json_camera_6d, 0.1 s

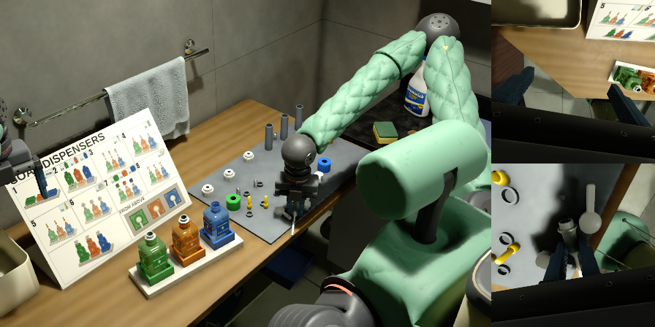R 137 130 1395, 2 77 63, 99 9 -14, 19. L -451 79 977, 1 81 59, 80 -36 49, 110. Camera 1776, -1 -81 -59
{"right": {"position": [0.137, 0.130, 1.395], "rotation": [0.160, -0.629, 0.761, 0.987, 0.086, -0.136], "gripper": 0.019}, "left": {"position": [-0.451, 0.079, 0.977], "rotation": [-0.606, -0.466, 0.645, 0.796, -0.363, 0.485], "gripper": 0.110}}

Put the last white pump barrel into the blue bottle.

{"right": {"position": [0.137, 0.130, 1.395], "rotation": [0.160, -0.629, 0.761, 0.987, 0.085, -0.137], "gripper": 0.014}, "left": {"position": [-0.451, 0.079, 0.977], "rotation": [-0.606, -0.466, 0.644, 0.795, -0.362, 0.486], "gripper": 0.110}}
